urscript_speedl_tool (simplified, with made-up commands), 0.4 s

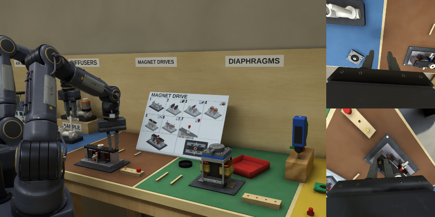R -225 411 1270, 0 100 0, -95 0 -31, 16. L -465 317 1524, 0 100 0, 86 0 -52, 35. Base. Camera 499, -1 20 98, 100 4 0

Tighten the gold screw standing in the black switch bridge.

right: speedl(in_tool([0.003, -0.001, 0.001, 0.00, 0.01, -2.02]), a=5)
right: rq_move(218)
left: speedl(in_tool([0.000, 0.000, 0.000, 0.00, 0.00, 0.00]), a=5)
left: rq_move(174)
set_base([0.000, 0.000, 0.000])
